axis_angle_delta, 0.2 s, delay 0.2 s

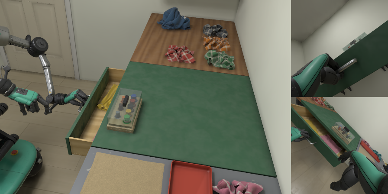R 506 -106 907, 8 3 -100, 96 26 9, 75, tips 15 2 125, 24 91 126, 7 91 125, -10 40 66, -21 39 59. L 624 176 746, 93 -4 -36, -36 2 -93, 0, tips 15 -41 124, 22 -46 124, 5 -42 122, -10 -43 56, -22 -42 51. Base. Camera 1077 -858 1643, -11 79 -60, 98 17 5

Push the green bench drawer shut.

right position: 0.1 0.0 0.0; gripper: 7.4; thumb: 0.0 0.0 0.0; index: 0.0 -0.1 0.0; middle: 0.0 -0.1 0.0; ring: 0.0 0.0 0.0; little: 0.1 0.0 0.0
left position: 5.3 0.1 0.4; rotation: -0.13 0.45 0.89 0.5; thumb: 0.5 -3.2 -1.6; index: -0.3 1.4 -0.7; middle: -0.1 0.8 -0.5; ring: 0.0 0.0 -0.1; little: 0.1 0.0 0.0
base: 0.0 0.0 0.0
